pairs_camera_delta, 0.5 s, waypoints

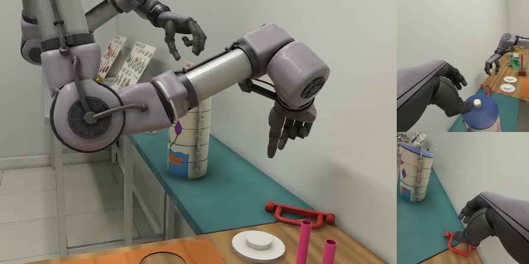R 154 28 791, -15 85 50, 40 -41 82, 28, tips 15 25 125, 22 68 126, 5 68 126, -11 40 66, -27 38 59. L -32 -210 1035, 17 96 -22, -91 24 34, 37, tips 15 -21 124, 23 -73 126, 5 -72 125, -11 -40 66, -27 -37 59. Base. Camera 414, 5 -96 -28

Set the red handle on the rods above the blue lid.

R: position x=+57 y=+125 z=+34 rotation rx=-13.8 ry=-1.9 rz=-6.6 grip=+1 thumb thumb_x=+0 thumb_y=+0 thumb_z=+0 index index_x=+0 index_y=+0 index_z=+0 middle middle_x=+0 middle_y=+0 middle_z=+0 ring ring_x=+0 ring_y=+0 ring_z=+0 little little_x=+0 little_y=+0 little_z=+0 | L: position x=+0 y=+0 z=+0 rotation rx=-0.1 ry=+0.0 rz=+0.0 grip=+1 thumb thumb_x=+0 thumb_y=+0 thumb_z=+0 index index_x=+0 index_y=+0 index_z=+0 middle middle_x=+0 middle_y=+1 middle_z=+0 ring ring_x=+0 ring_y=+0 ring_z=+0 little little_x=+0 little_y=+0 little_z=-1 | base forward=+0 left=+0 turn_left=+0.0
